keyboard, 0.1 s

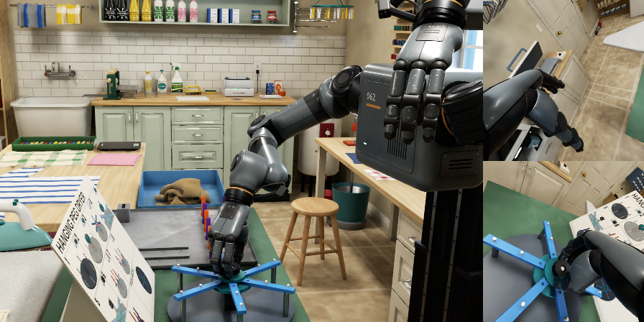R -12 508 1081, 0 100 0, -47 0 -88, 29, tips 17 25 123, 26 71 124, 6 69 124, -13 41 58. L 229 124 719, 1 100 0, 47 0 88, 96, tips 17 13 122, 29 -106 123, 6 -107 125, -18 -107 121. Base. Camera 605, 0 24 97, 100 -2 0

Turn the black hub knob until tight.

R> e11 x15
